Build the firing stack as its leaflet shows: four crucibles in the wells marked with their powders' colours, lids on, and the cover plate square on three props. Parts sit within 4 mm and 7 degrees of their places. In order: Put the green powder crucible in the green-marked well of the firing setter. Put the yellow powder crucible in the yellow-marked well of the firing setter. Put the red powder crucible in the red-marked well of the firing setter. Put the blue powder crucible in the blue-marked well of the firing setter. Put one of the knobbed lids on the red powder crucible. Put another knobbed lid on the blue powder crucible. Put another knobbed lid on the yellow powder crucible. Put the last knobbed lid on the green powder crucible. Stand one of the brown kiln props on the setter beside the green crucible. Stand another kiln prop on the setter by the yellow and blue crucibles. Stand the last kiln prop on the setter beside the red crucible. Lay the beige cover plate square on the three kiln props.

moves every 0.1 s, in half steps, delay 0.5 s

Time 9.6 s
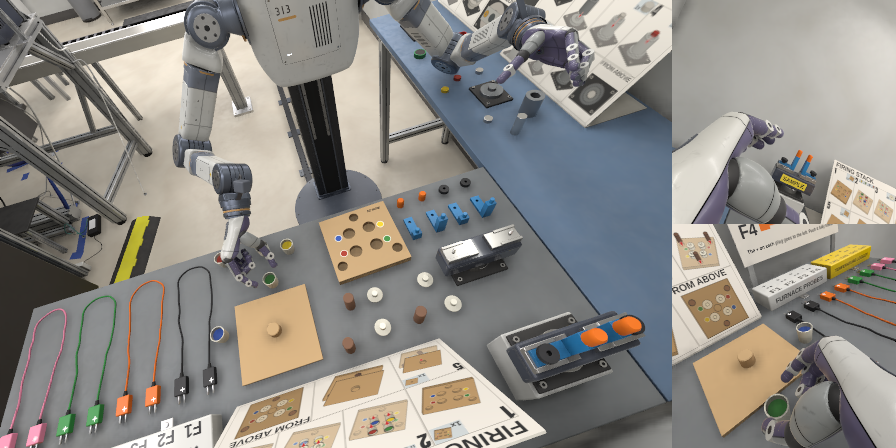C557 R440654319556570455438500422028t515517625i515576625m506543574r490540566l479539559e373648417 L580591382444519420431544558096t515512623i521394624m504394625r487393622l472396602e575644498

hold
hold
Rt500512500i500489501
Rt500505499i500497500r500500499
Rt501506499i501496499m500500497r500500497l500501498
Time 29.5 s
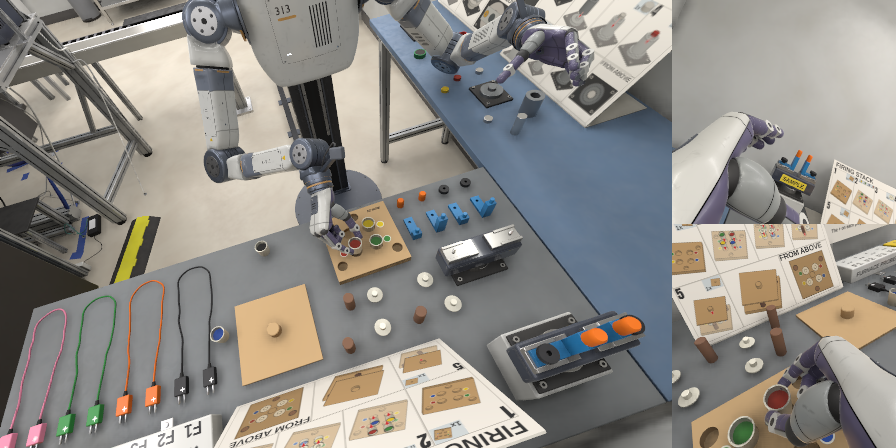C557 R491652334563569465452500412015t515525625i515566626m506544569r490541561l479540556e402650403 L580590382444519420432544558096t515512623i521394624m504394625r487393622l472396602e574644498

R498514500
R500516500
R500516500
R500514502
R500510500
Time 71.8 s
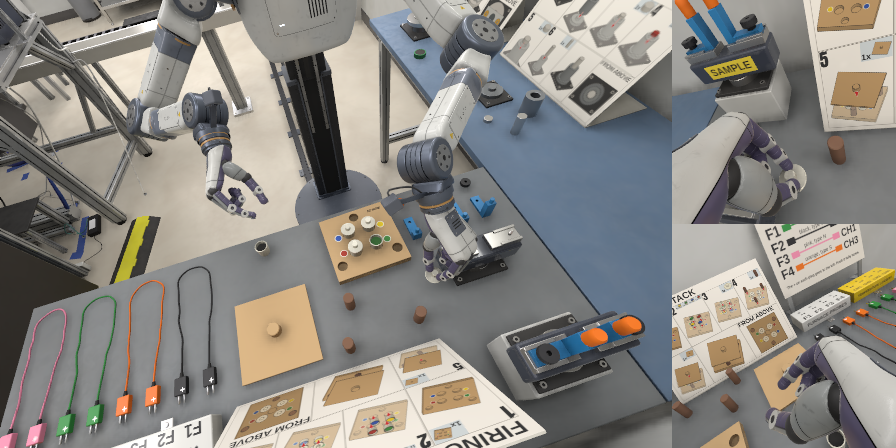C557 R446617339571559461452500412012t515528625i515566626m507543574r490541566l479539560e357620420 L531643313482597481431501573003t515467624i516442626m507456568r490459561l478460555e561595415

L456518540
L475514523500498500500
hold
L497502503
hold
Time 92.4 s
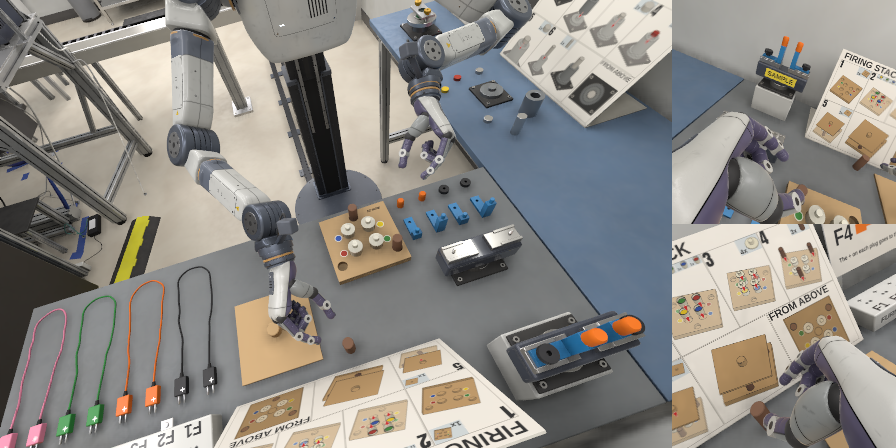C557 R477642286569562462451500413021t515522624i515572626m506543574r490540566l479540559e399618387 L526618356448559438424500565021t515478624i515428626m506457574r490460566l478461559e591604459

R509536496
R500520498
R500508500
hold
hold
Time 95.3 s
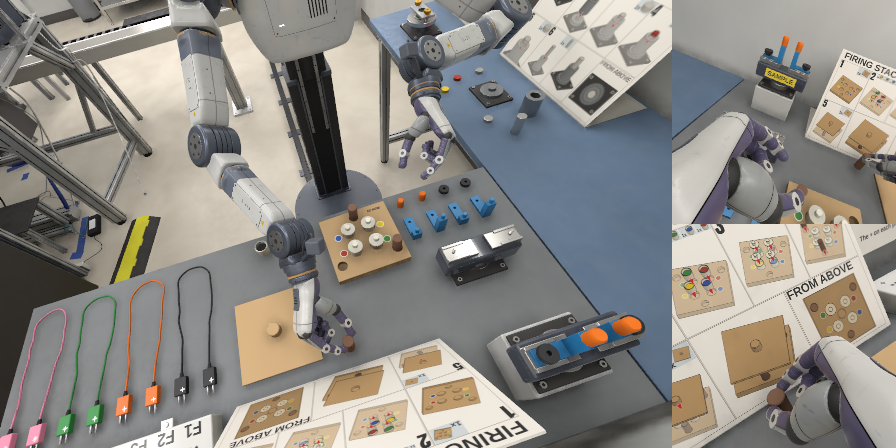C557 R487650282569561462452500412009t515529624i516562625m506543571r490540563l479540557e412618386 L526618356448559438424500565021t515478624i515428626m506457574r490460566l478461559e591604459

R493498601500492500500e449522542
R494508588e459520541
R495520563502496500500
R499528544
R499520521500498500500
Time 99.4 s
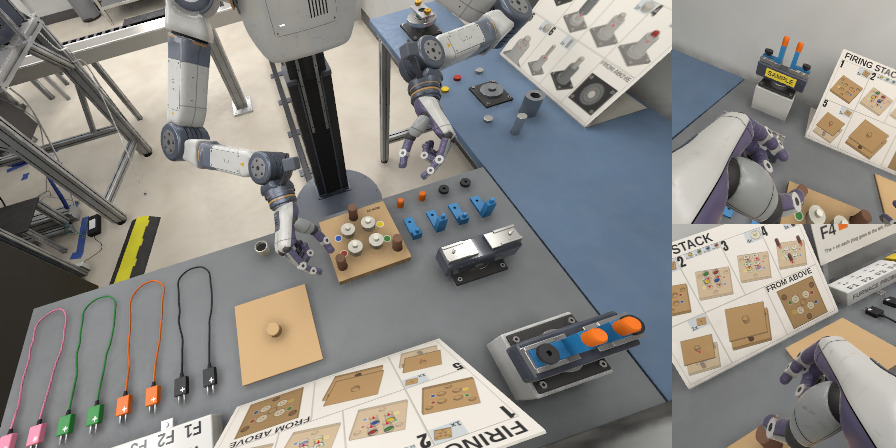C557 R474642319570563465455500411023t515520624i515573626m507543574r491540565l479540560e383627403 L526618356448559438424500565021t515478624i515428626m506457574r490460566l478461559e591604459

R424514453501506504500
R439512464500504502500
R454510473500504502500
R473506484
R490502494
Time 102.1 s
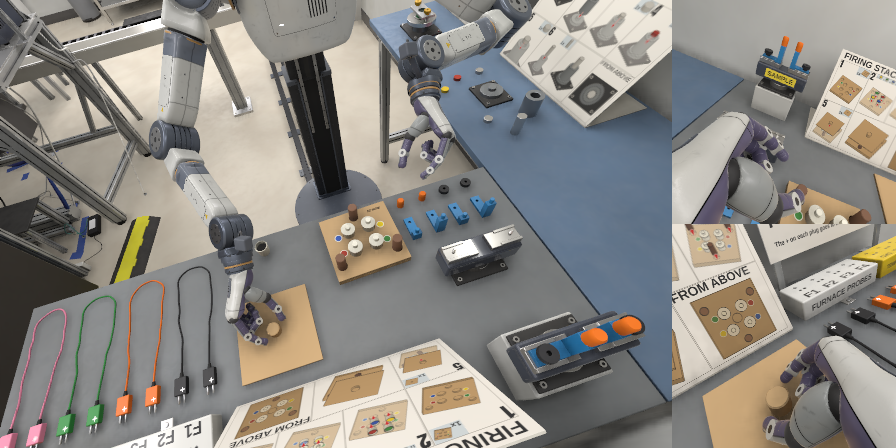C557 R446660290562567459445500417026t515518624i515575626m507543574r491540565l478539559e382621398 L526618356448559438424500565021t515478624i515428626m506457574r490460566l478461559e591604459

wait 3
Rt500506500i500493500
Rt500512500i500487500
Rt500512500i500487500
Rt500506500i500493499
Rt501502499i501495498
Rt501510497i502488496m500500497r499501498l501500498
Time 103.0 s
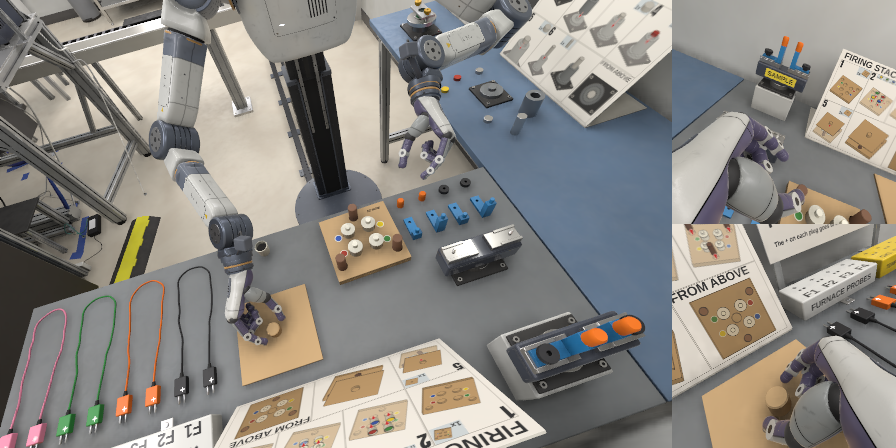C557 R446660290562567459445500417026t515518624i515575626m507543574r491540565l478539559e382622398 L526618356448559438424500565021t515478624i515428626m506457574r490460566l478461559e591604459

Rt502518494i503481493r500500497
Rt502519494i503481493m500500497r500500497l501500497
R500496500t501520494i503480493m500500497r500500497
R500480502m500500497r500500497l501500498
R503460503m500500497r500500497l500500498
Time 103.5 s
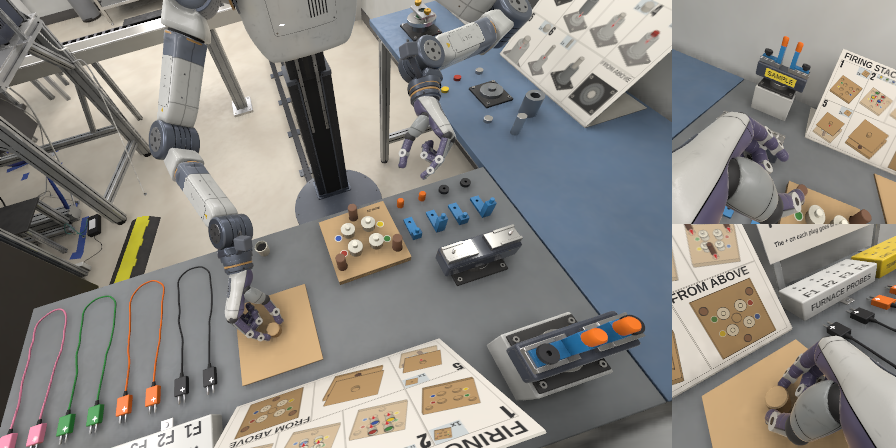C557 R446660290562567459445500417014t515526625i515565625m507543574r491540565l478539559e381622398 L526618356448559438424500565021t515478624i515428626m506457574r490460566l478461559e591604459

R516432514t503519494m500500497r500500497l500500498
R529416532
R548420552t506519495m500500497r500501498l500501498e489494499
R560434567
R573454576500498500500i503481494m500500497r499501498l500501498
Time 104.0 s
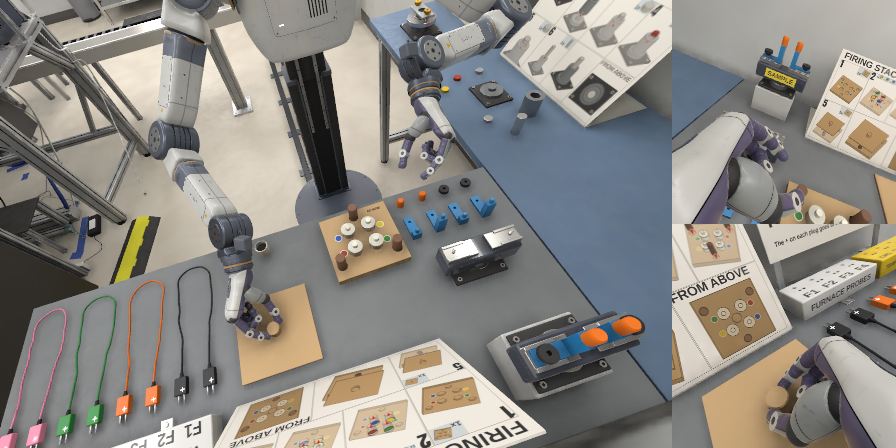C557 R446659290562567459444500417012t513527624i515564625m507544569r490540561l479539556e381621398 L526618356448559439424500565021t515478624i515428626m506457574r490460566l478461559e591604459

R578464581
R579476583e531524509
R579480585m500501499r500502499l500501499e535524510
R577484584500498500500e542524510
R579488585e549528512
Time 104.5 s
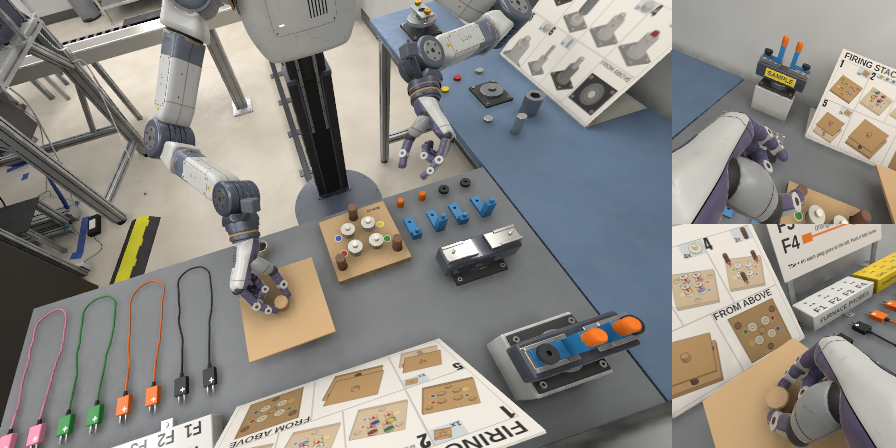C557 R456642301562567459444500417012t513527624i515564625m507544565r491541558l479540553e379620397 L526618356448559438424500565021t515478624i515428626m506457574r490460566l478461559e591604459

R579492583500498500500e553528513
R579494585e557528514
R571500577e553524515
R560508567
R545516548
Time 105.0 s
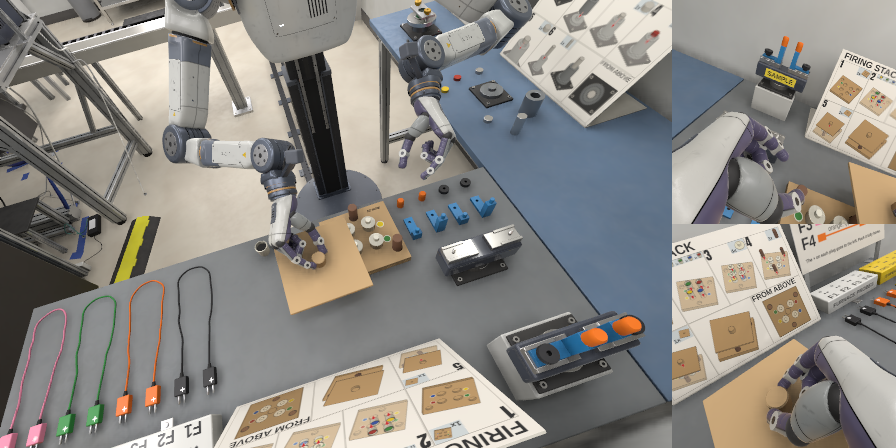C557 R475637321562567459445500416012t514527624i515564625m507545563r490543556l478542551e387626400 L526618356448559438424500565021t515478624i515428626m506457574r490460566l478461559e591604459

R529520534
R514514515500498500500
R504506507
hold
hold
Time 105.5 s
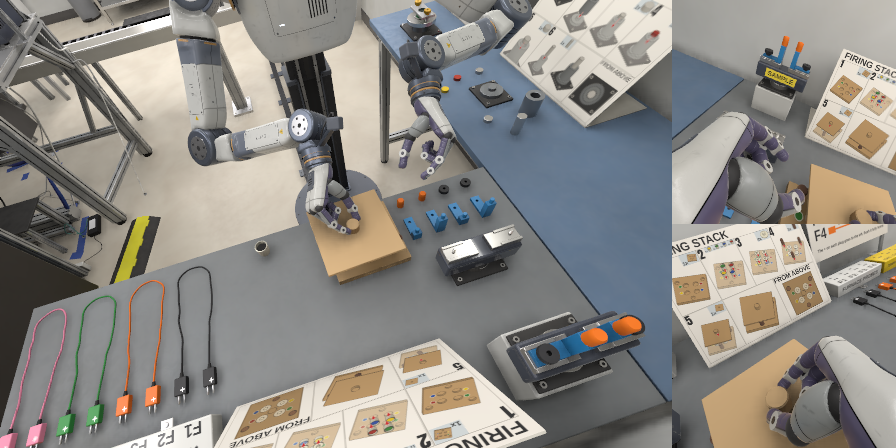C557 R493638339562567460446500416012t514527624i515564625m507545563r490543556l478542551e400633404 L526618356448559438424500565021t515478624i515428626m506457574r490460566l478461559e591604459

hold
R500502502500504498500
R502508501500506498500
R502512501500506500500
R500510502
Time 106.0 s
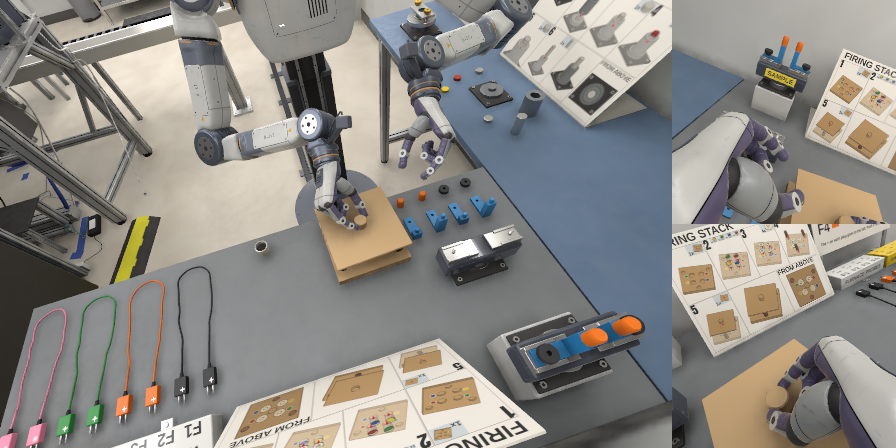C557 R495641342562567460446500416012t514527624i515564625m507545563r490543556l478542551e403635406 L526618356448559439424500565021t515478624i515428626m506457574r490460566l478461559e591604459

R499508502
R499506502t505519494
hold
hold
R500502500t502510497i502490497
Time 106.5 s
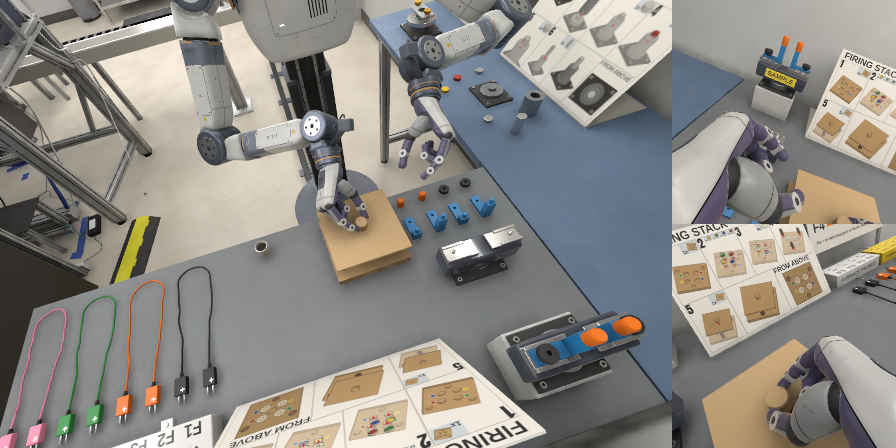C557 R496643342561567458444500417012t514527624i515564625m507545563r490543556l478542551e405635407 L526618356448559438424500565021t515478624i515428626m506457574r490460566l478461559e591604459

Rt499500500i500499500
R500500500t500498500i500502500
Rt500496500i500504500
Rt500490500i500511500m500499503r500499502l500499501
Ri500511500m500499506r500497503l501497503
Rt500495500i500507500r500498506l501498505
Rm499500506r500499504
Rm499500506l500500502
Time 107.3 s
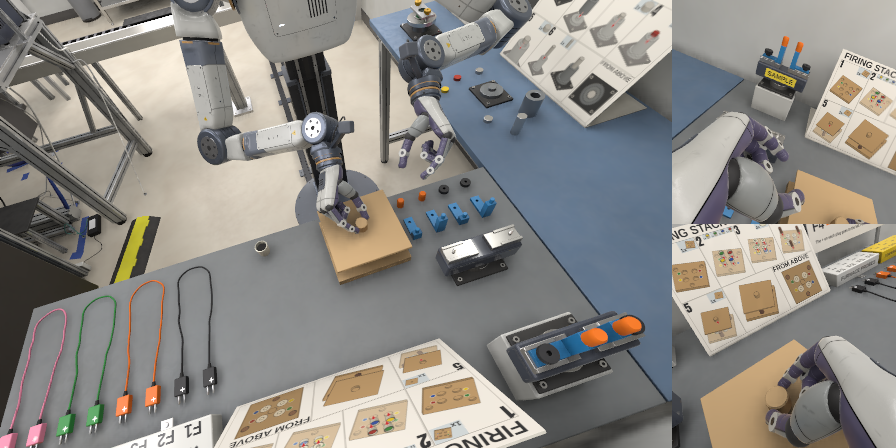C557 R496644343561567458444500417015t515526624i515566626m507545563r490543556l478542551e404636408 L526618356448559438424500565021t515478624i515428626m506457574r490460566l478461559e591604459

Ri500499500r500500502l500500502
hold
Rm500500501r500500502
Rr500500502l500500502
Rr500500502
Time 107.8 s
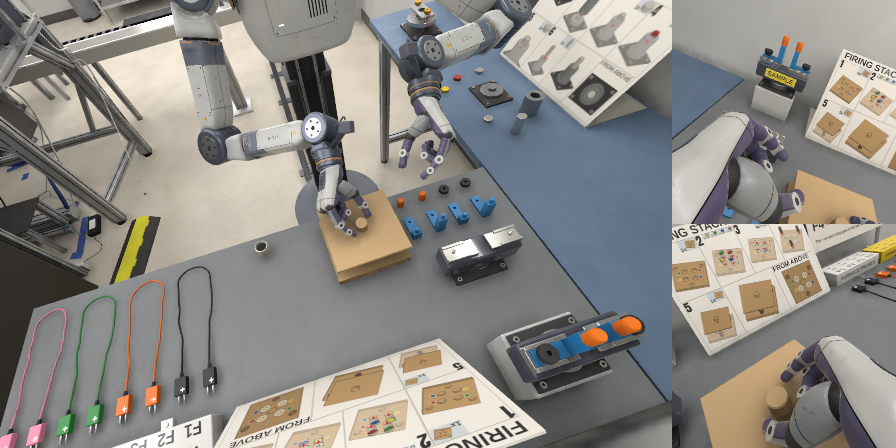C557 R496644342561567458444500417028t514517624i515577626m507543569r490540561l479539555e405636408 L526618356448559438424500565021t515478624i515428626m506457574r490460566l478461559e591604459

Rr500500502
R500496500t500495500i500506500l501500501
R500478500t500487500i500513500e501494489
R496454499500502500500e504490483
R477430498500506500500e498486478
R453422495500510500500e489486480
R427426490500512500500e471486483
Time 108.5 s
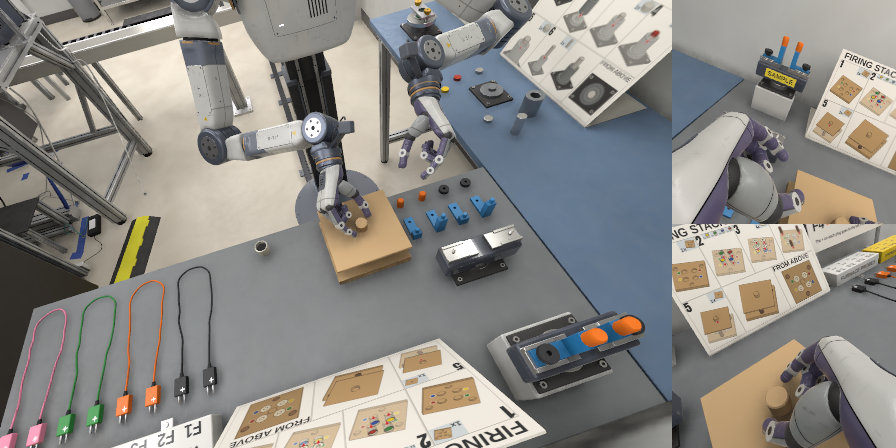C557 R496644343561567458444500417028t515517624i515576626m506543574r490540565l478539559e405636408 L526618356448559438424500565021t515478624i515428626m506457574r490460566l478461559e591604459

R410438486500514500500e456486489
R397450483500516500500e443486496
R395460483500516500500e438484501
R401468486500514500500e439484505
R412472487500512500500e444484506
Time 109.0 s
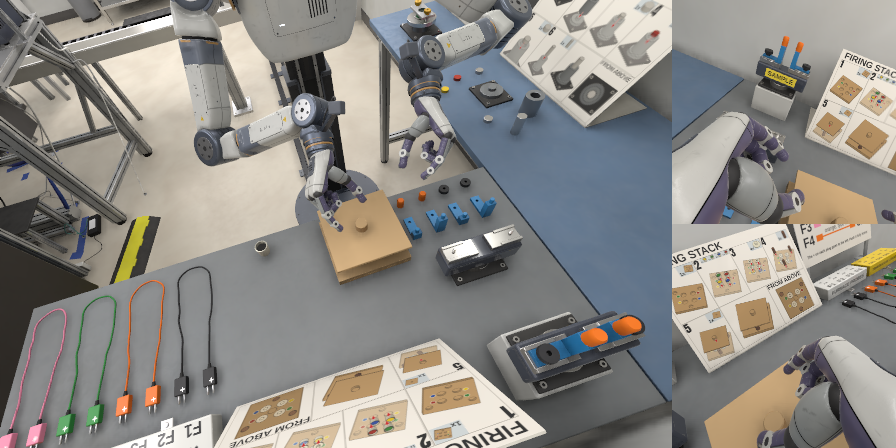C557 R490630342560567455440500420047t514504624i515589626m506543574r490540566l479539560e404634404 L526618356448559438424500565021t515478624i515428626m506457574r490460566l478461559e591604459

R431478489500510500500e454486505
R446484491
R470490495
hold
hold
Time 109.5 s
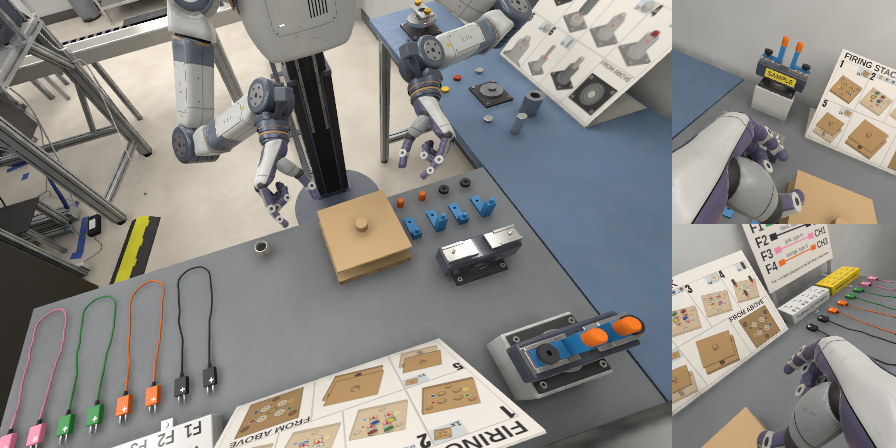C557 R465619338554567448431500428047t514504624i515589626m506543574r490540566l479539560e390630403 L526618356448559438424500565021t515478624i515428626m506457574r490460566l478461559e591604459

hold
R502502500500502500500
hold
R500500500
hold
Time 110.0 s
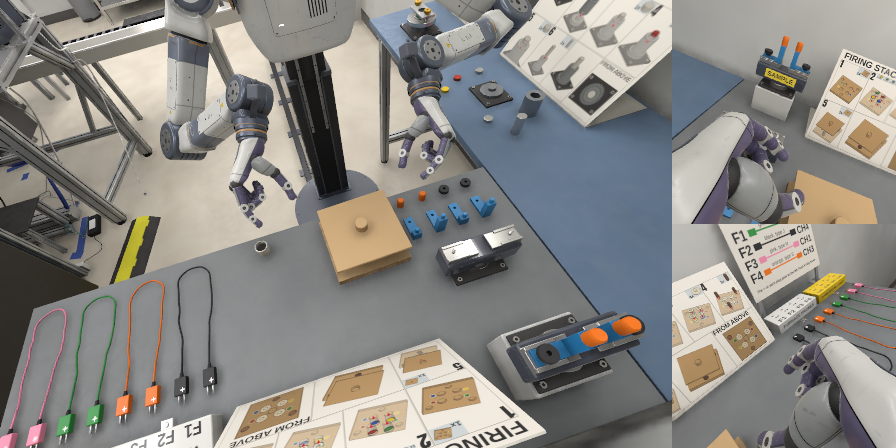C557 R456616336552567447428500430047t514504624i515589626m506543574r490540566l479539560e383628405 L526618356448559438424500565021t515478624i515428626m506457574r490460566l478461559e591604459

hold
hold
hold
hold
hold
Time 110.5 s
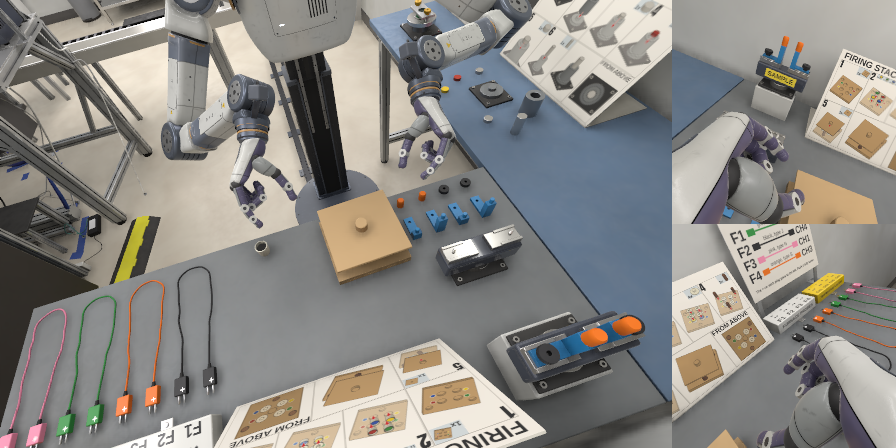C557 R456616336551567446428500431047t514504624i515589626m506543574r490540566l479539560e383628405 L526618356448559438424500565021t515478624i515428626m506457574r490460566l478461559e591604459

hold
hold
hold
hold
hold
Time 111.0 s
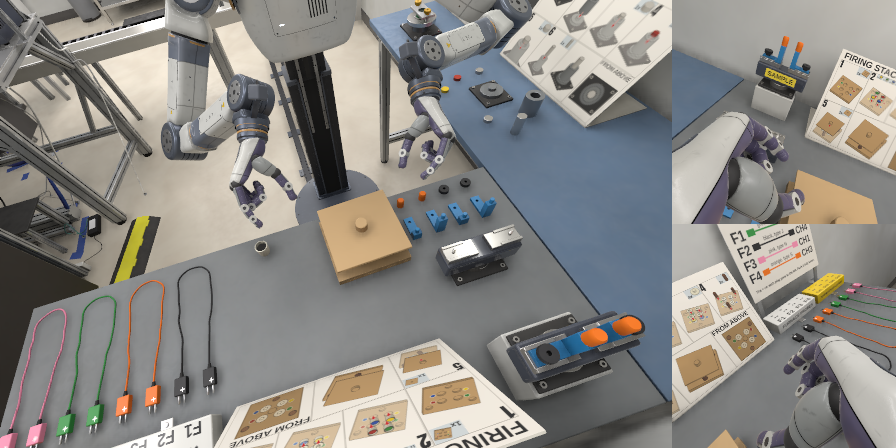C557 R456616336551567446428500431047t514504624i515589626m506543574r490540566l479539560e383628405 L526618356448559438424500565021t515478624i515428626m506457574r490460566l478461559e591604459

done
